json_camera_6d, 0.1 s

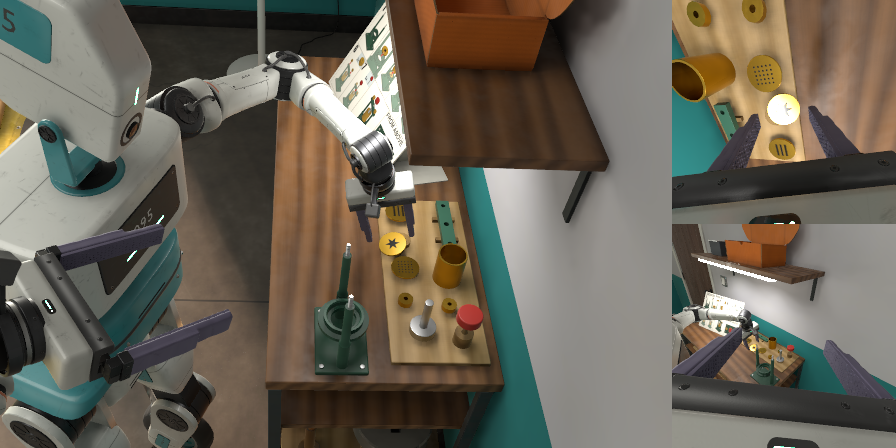R -165 58 778, 72 -24 65, 62 64 -45, 128. L 112 16 1484, 19 56 81, -98 13 14, 76. Base. Camera 1154, 7 -68 -73
{"right": {"position": [-0.165, 0.058, 0.778], "rotation": [0.316, -0.727, -0.609, 0.620, 0.645, -0.448], "gripper": 0.128}, "left": {"position": [0.112, 0.016, 1.484], "rotation": [0.029, 0.818, -0.574, -0.982, 0.130, 0.136], "gripper": 0.076}, "base": [0.000, 0.000, 0.000]}

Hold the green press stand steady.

{"right": {"position": [-0.165, 0.058, 0.778], "rotation": [0.316, -0.727, -0.609, 0.620, 0.645, -0.448], "gripper": 0.128}, "left": {"position": [0.112, 0.018, 1.485], "rotation": [0.030, 0.817, -0.576, -0.982, 0.131, 0.134], "gripper": 0.076}, "base": [0.000, 0.000, 0.000]}
